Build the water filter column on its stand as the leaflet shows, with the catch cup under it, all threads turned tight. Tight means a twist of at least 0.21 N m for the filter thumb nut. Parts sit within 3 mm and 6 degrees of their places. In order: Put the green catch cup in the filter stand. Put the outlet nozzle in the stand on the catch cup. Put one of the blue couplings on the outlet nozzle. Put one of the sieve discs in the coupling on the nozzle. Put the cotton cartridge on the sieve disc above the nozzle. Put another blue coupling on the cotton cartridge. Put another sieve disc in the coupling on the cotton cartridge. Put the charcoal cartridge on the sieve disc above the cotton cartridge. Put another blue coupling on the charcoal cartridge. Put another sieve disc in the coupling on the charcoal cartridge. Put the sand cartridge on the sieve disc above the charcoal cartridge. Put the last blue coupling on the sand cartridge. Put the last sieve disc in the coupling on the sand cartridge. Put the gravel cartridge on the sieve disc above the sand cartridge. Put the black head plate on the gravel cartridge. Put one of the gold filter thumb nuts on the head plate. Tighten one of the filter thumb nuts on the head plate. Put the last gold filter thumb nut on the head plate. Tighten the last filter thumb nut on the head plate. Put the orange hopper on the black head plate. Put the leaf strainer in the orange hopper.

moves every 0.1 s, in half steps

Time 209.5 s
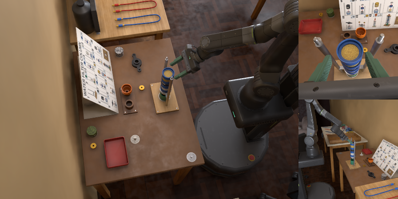C564 R536798436429568483476500597066e633684424

R565504459499476503488
R559522438500472500500
R547536421500472500481
R536544411500472500500
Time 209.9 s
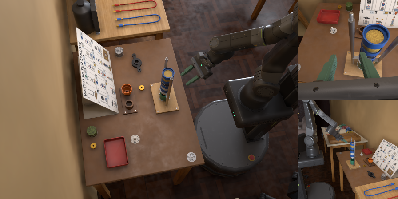C564 R549802424432567470458500591044e638684423

R524550408500474500500
R515554407498476501500
R508558408497476499500
R504558408499476498500
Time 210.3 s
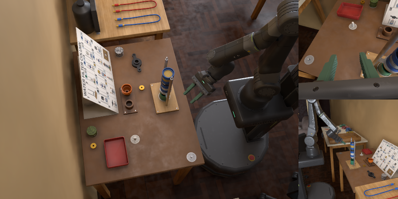C564 R553813404439567458443500582044e623686424

R504560408500478500497
R507562409498480501500
R506562413498480501500
R509564414500482500500
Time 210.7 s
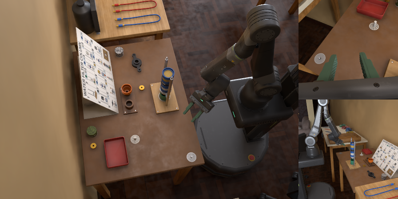C564 R554826385446567449431499572044e599694421

R512566415499482498500
R516566416499482498500
R519566417500484500500
R525568420500486500500
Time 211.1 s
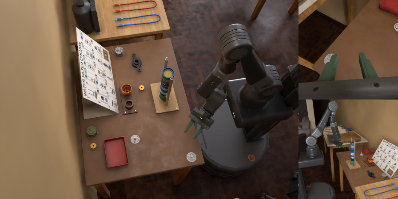C564 R557840367453568443423500563041e578707409

R528564428500488500500
R529556438500490500500
R524544452499492498500
R518530467499494498500
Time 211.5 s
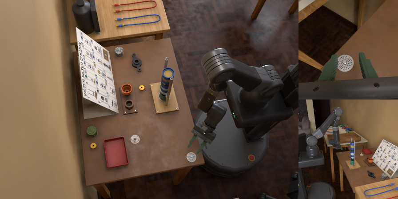C564 R563853353458568440418500557041e567721395

R512516483500496500500
R506508495
hold
hold
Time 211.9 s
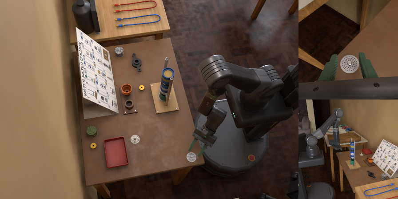C564 R564855351459568439417500556041e565724392

hold
hold
R503498501
R503498503
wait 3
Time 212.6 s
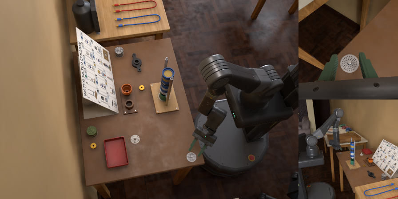C564 R564855351459568439417500556041e565724392

R499508498
R497520495
R496534491
R493542490
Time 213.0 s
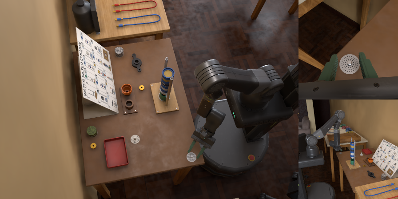C564 R563861349459568439417500556041e562729390

R497542493
R498534496
R499524498
R502516499
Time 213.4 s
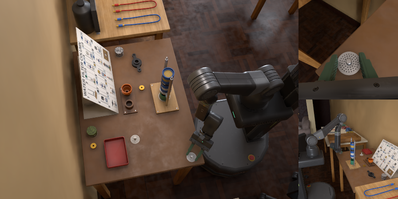C564 R563868348459568439417500556041e557739387

R503508501
R501502502
hold
R500498500500500500460
hold
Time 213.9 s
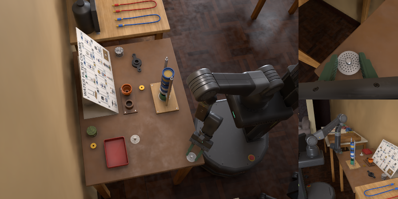C564 R563868348459568440417500556041e556740387

R503500501
hold
hold
hold
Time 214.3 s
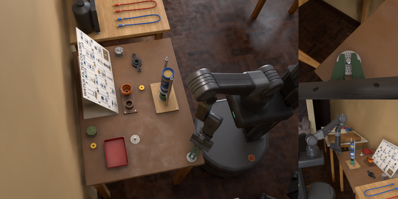C564 R563869349459568439417500556010e556740387

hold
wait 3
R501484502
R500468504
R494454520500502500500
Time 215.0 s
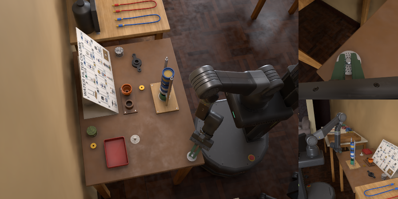C564 R563864349459568440417500556010e558736388

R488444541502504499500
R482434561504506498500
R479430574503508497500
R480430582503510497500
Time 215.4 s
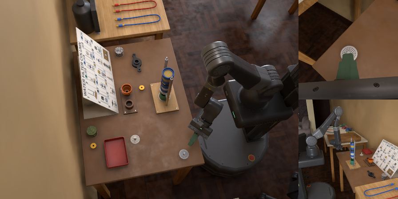C564 R558850363457570443420500560000e567719403

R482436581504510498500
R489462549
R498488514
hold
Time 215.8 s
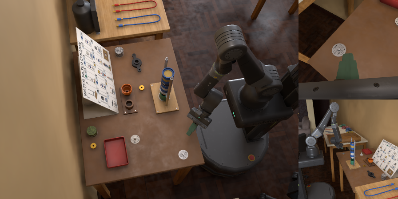C564 R556843371456571445422500563000e576708412

R500498500500500500509
R501490497
R499482489498500501521
R497482475497500503500
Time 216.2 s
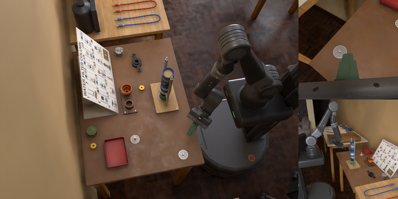C564 R556841370455570444422500563003e579706412

R495490460497500503540
R493512451496500502527
R493536446496500502506
R494550452
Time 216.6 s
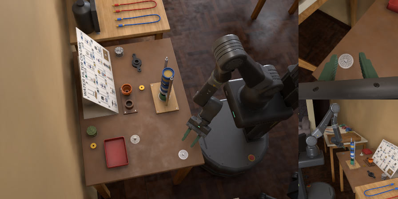C564 R554846359454569443422500563042e575711404

R497556464
R498546477
R500532485
R502516495
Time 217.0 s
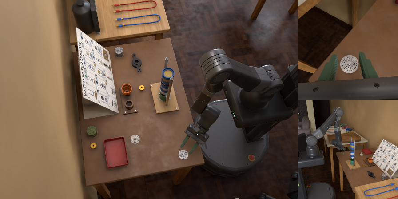C564 R554855354454568443422500563042e566722397

R502504499
hold
hold
R499508498
R497520495
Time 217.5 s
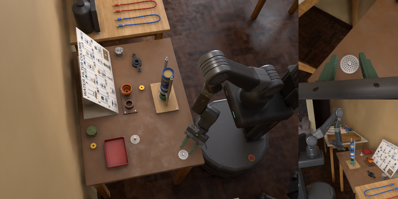C564 R553856354454568443422500563042e564724396

R494534492
R494542492
R497542493501502502500
R498536496
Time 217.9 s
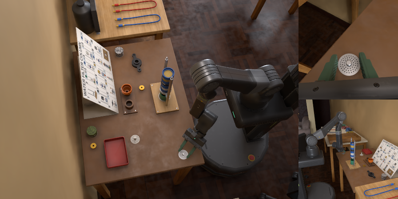C564 R552865352453568444423500563042e558733393

R499526498
R500516500
R503506501
hold
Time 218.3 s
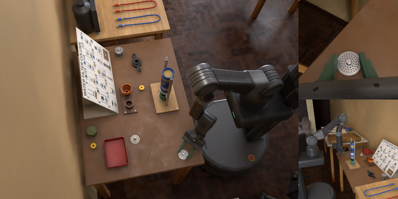C564 R552868352453568444423499563042e555738391

hold
R500500500500500500460
R500500500500500500460
R501500502500500500460
R503498501500500500466
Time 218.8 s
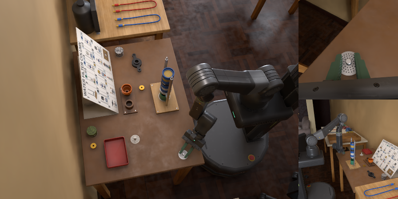C564 R552869352453568444423500563012e555738391

hold
hold
R501500502
hold
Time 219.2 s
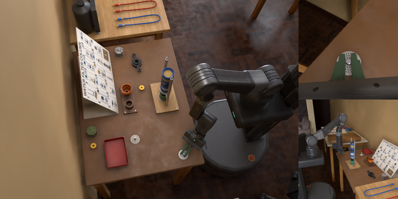C564 R552869352454568444423500563010e555738391

hold
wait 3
R500486500
R500470504
R500450520
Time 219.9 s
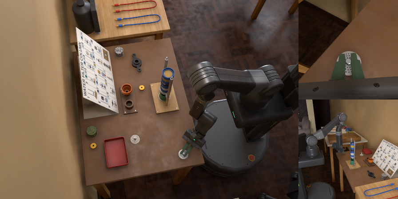C564 R552866352453568444423500563010e557735392

R498438538
R493430556500504500500
R492426570499506498500
R495424575501508497500
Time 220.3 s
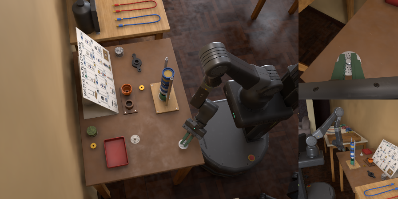C564 R550851363452568444424500565010e567718405

R496426579502508499500
R497428580503510501500
R498430582502512499500
R500430581500514500500
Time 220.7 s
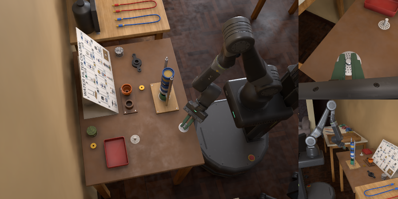C564 R549835381449569449429500570010e586701419

R503430582500516500500
R505430583502518499500
R505430583502520499500
R506432585500522500500
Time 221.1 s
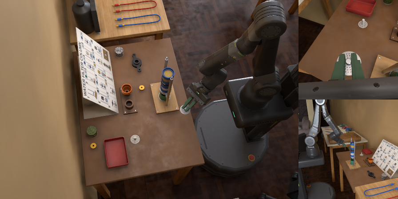C564 R550820399443569455438500579011e610689424

R509434586500524500500
R510436588500526500500
R508438589501528502500
R500440590501532502500
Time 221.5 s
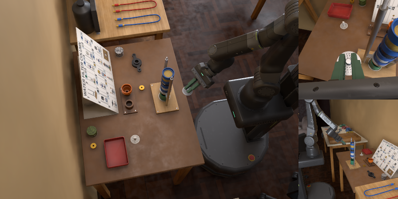C564 R552806418435568466454500589011e634684423

R490444588500532500500
R475456580500530500500
R465468567501528502500
R464480545501522502500
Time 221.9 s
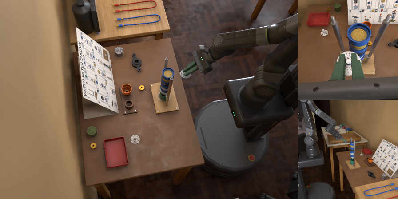C564 R547797435429568481475500597011e643684422

R472488526500514500500
R485494511
R495498503
hold
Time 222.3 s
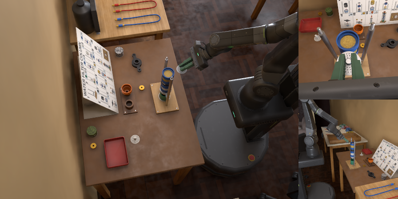C564 R544795439428568486481500598011e642684422

hold
hold
hold
R501502497
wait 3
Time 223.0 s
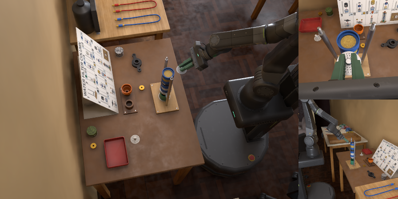C564 R544795439428568486481500598011e641684422

R485500496
R468500493
R454500490
R447498491
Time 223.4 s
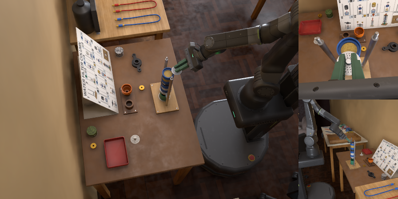C564 R536796437428568486481500598011e636684423

R450500492
R459502492
R473504495
R488506497
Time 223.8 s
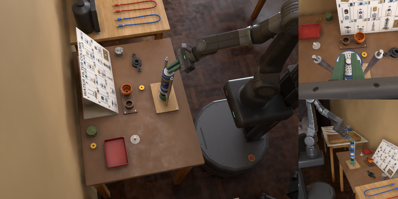C564 R528796436428568486481500598011e629685424

R497508499
R500510500500502500500
R502514499
R501514497
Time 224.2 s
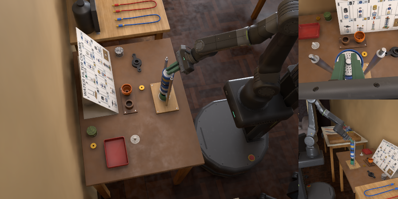C564 R528799436428568486482500598011e626685425

R500512500
R502508499
hold
R502500499
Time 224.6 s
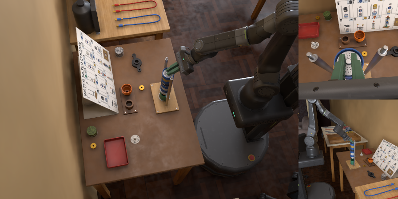C564 R528800436428568486482500598011e624685425

hold
hold
R500500500502500499510
hold
hold
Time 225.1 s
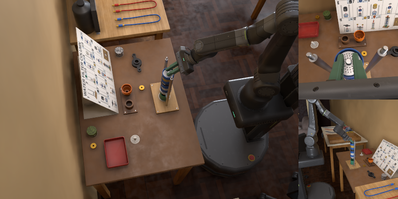C564 R528801436428568487482500598021e624685425

hold
R506494499
R516486501
R528476505
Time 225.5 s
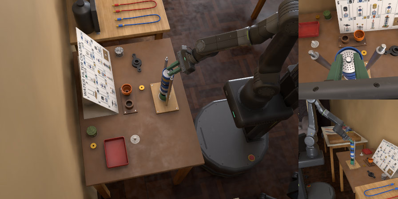C564 R530799436428568487481500598021e627685425

R536468512
R538472529500498500508
R531484554
R518500578500498500529
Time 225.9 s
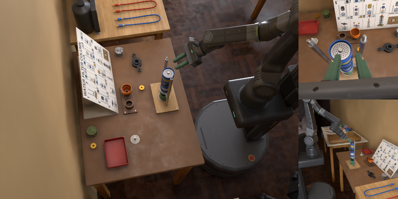C564 R537794445428568486480500598038e636684424

R502516591
R486532594500498500523
R468544588
R450554578500500500504
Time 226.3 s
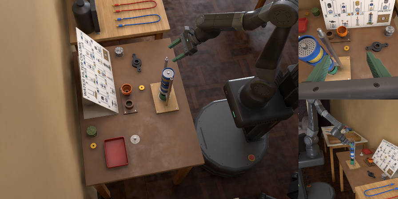C564 R532802465429568485479500598074e622687434

R440558565
R434558557502500499500
R429558550
R425560548
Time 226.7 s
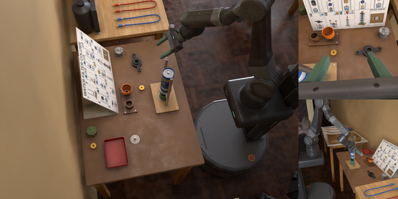C564 R517815477429569484479500598074e603696449

R424558546
R423556544
R423556542
R423556542
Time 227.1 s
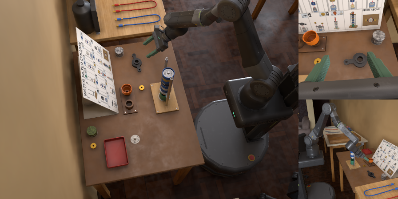C564 R500828487429569484479500598074e586709459

R422554545
R422552547501502502500
R422552547
R422552547
